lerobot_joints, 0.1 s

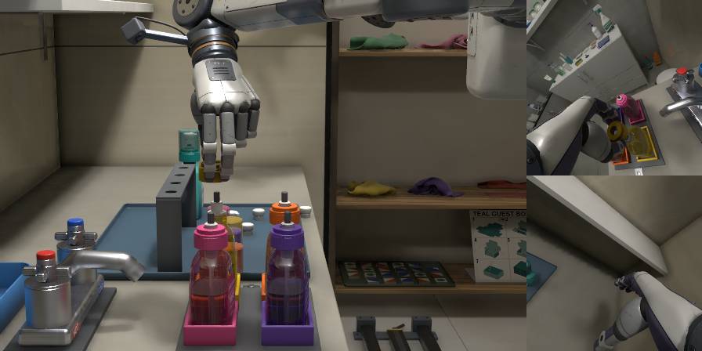R joints 83 50 -50 106 -115 100 -137, 569 -258 393, 0 0 -100, 100 0 0, 96, tips 15 -12 123, 21 106 124, 4 106 125, -13 107 122, -28 104 102. L joints 90 66 -97 97 68 -114 143, 478 480 186, 0 0 -100, 42 -91 0, 30, tips 16 -24 124, 25 -68 125, 6 -70 125, -10 -43 56, -22 -42 51. Torso joints 720. Base. Camera 244 1483 377, 16 -97 -19, -99 -17 0
{"right_j1.pos": 83.1, "right_j2.pos": 50.4, "right_j3.pos": -50.0, "right_j4.pos": 105.5, "right_j5.pos": -114.6, "right_j6.pos": 99.8, "right_j7.pos": -136.7, "right_grip.pos": 100, "right_thumb_x.pos": 15.0, "right_thumb_y.pos": -12.0, "right_thumb_z.pos": 123.1, "right_index_x.pos": 21.1, "right_index_y.pos": 105.6, "right_index_z.pos": 124.2, "right_middle_x.pos": 4.0, "right_middle_y.pos": 106.3, "right_middle_z.pos": 125.3, "right_ring_x.pos": -12.5, "right_ring_y.pos": 106.7, "right_ring_z.pos": 121.6, "right_little_x.pos": -28.1, "right_little_y.pos": 104.4, "right_little_z.pos": 102.2, "left_j1.pos": 90.0, "left_j2.pos": 65.9, "left_j3.pos": -96.6, "left_j4.pos": 97.2, "left_j5.pos": 67.7, "left_j6.pos": -114.1, "left_j7.pos": 142.6, "left_grip.pos": 31, "left_thumb_x.pos": 15.8, "left_thumb_y.pos": -24.2, "left_thumb_z.pos": 124.3, "left_index_x.pos": 24.7, "left_index_y.pos": -68.3, "left_index_z.pos": 125.5, "left_middle_x.pos": 6.4, "left_middle_y.pos": -69.9, "left_middle_z.pos": 125.2, "left_ring_x.pos": -9.9, "left_ring_y.pos": -43.3, "left_ring_z.pos": 55.7, "left_little_x.pos": -21.9, "left_little_y.pos": -42.0, "left_little_z.pos": 51.1, "t1.pos": 719.5, "forward.pos": 0.0, "left.pos": 0.0, "turn_left.pos": 0.0}

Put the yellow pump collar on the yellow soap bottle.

{"right_j1.pos": 83.1, "right_j2.pos": 50.4, "right_j3.pos": -50.0, "right_j4.pos": 105.5, "right_j5.pos": -114.6, "right_j6.pos": 99.8, "right_j7.pos": -136.7, "right_grip.pos": 100, "right_thumb_x.pos": 14.9, "right_thumb_y.pos": -12.0, "right_thumb_z.pos": 123.1, "right_index_x.pos": 21.1, "right_index_y.pos": 105.6, "right_index_z.pos": 124.2, "right_middle_x.pos": 3.9, "right_middle_y.pos": 106.3, "right_middle_z.pos": 125.3, "right_ring_x.pos": -12.6, "right_ring_y.pos": 106.7, "right_ring_z.pos": 121.6, "right_little_x.pos": -28.2, "right_little_y.pos": 104.3, "right_little_z.pos": 102.2, "left_j1.pos": 88.4, "left_j2.pos": 65.6, "left_j3.pos": -96.9, "left_j4.pos": 97.2, "left_j5.pos": 67.2, "left_j6.pos": -112.6, "left_j7.pos": 143.6, "left_grip.pos": 16, "left_thumb_x.pos": 19.6, "left_thumb_y.pos": -55.3, "left_thumb_z.pos": 113.3, "left_index_x.pos": 21.9, "left_index_y.pos": -52.0, "left_index_z.pos": 120.4, "left_middle_x.pos": 5.8, "left_middle_y.pos": -54.7, "left_middle_z.pos": 120.0, "left_ring_x.pos": -10.0, "left_ring_y.pos": -43.5, "left_ring_z.pos": 55.3, "left_little_x.pos": -21.2, "left_little_y.pos": -41.2, "left_little_z.pos": 50.8, "t1.pos": 719.5, "forward.pos": 0.0, "left.pos": -0.1, "turn_left.pos": 0.0}
